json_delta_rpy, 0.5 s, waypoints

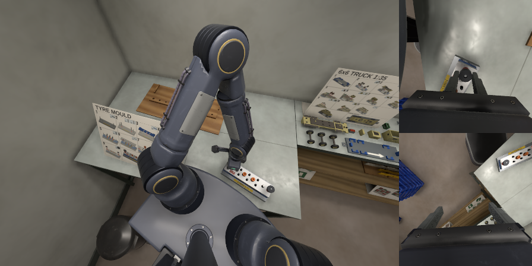R 331 -431 1157, 1 0 -100, 29 96 0, 110. L 291 41 867, 0 0 -100, 93 36 0, 31. Base. Head 35 61. Camera 25 35 1576, 39 27 -88, 57 -82 0

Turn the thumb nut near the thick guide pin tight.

{"right": {"position": {"x": 0.2, "y": 0.2, "z": 0.1}, "rotation": {"roll": -0.1, "pitch": 0.0, "yaw": 0.0}}, "left": {"position": {"x": 0.1, "y": 0.1, "z": -0.5}, "rotation": {"roll": 0.0, "pitch": 0.1, "yaw": -57.2}, "grip": 0.00}, "base": {"forward": 0.0, "left": -0.1, "turn_left": 0.0}, "head": {"pan": -0.1, "tilt": -0.1}}
